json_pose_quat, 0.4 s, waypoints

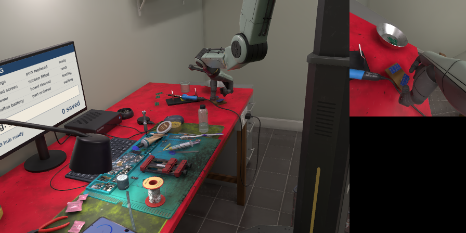R 466 -344 778, 0 0 -100, -15 -99 0, 29, tips 21 23 128, 22 90 130, 8 52 90, -13 48 80. Base. Camera -297 927 1335, 59 -70 -40, -78 -61 -8
{"arm": {"position": [0.466, -0.344, 0.778], "rotation": [0.000, 0.997, -0.073, -0.001], "gripper": 0.029, "thumb": [0.021, 0.023, 0.128], "index": [0.022, 0.090, 0.130], "middle": [0.008, 0.052, 0.090], "ring": [-0.013, 0.048, 0.080]}, "base": [0.000, 0.000, 0.000]}

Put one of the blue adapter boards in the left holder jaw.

{"arm": {"position": [0.467, -0.343, 0.763], "rotation": [0.000, 0.997, -0.075, -0.001], "ring": [-0.013, 0.048, 0.079]}}
